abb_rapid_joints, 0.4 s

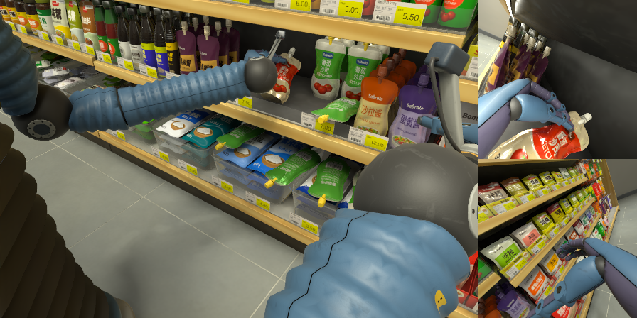R joints 30 25 -35 106 3 -32 110, 797 -18 657, 45 86 -26, 89 -46 0, 116, tips 15 -27 139, 23 111 142, 6 111 142, -11 111 137. L joints 17 13 9 87 116 72 -21, 707 670 510, 72 64 -27, 65 -76 -3, 1, tips 15 -21 146, 20 -34 139, 6 -40 142, -10 -45 137. Torso joints 209. Camera 468 -317 866, 10 81 -58, 99 -13 -2
T_ROB_R: MoveAbsJ [30.3,24.6,-35.4,105.7,2.5,-32.0,110.4], vmax, fine, tool0;
T_ROB_R: g_MoveTo 116.2;
T_ROB_R: Set_thumb [15.0,-27.0,138.7];
T_ROB_R: Set_index [23.0,110.7,142.2];
T_ROB_R: Set_middle [6.1,111.0,142.1];
T_ROB_R: Set_ring [-10.5,111.5,137.5];
T_ROB_L: MoveAbsJ [16.9,13.2,9.0,87.3,116.0,71.6,-21.2], vmax, fine, tool0;
T_ROB_L: g_MoveTo 1.5;
T_ROB_L: Set_thumb [15.0,-20.8,145.9];
T_ROB_L: Set_index [20.4,-34.4,139.1];
T_ROB_L: Set_middle [6.1,-40.1,142.0];
T_ROB_L: Set_ring [-10.2,-45.3,136.5];
Set_torso [208.9];

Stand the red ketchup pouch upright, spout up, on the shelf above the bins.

T_ROB_L: MoveAbsJ [13.1,14.5,8.0,90.4,114.7,66.9,-16.4], vmax, fine, tool0;
T_ROB_L: g_MoveTo 0.0;
T_ROB_L: Set_thumb [15.2,-27.6,146.1];
T_ROB_L: Set_index [19.7,-32.1,137.8];
T_ROB_L: Set_middle [5.7,-35.8,139.3];
T_ROB_L: Set_ring [-9.8,-44.4,136.2];
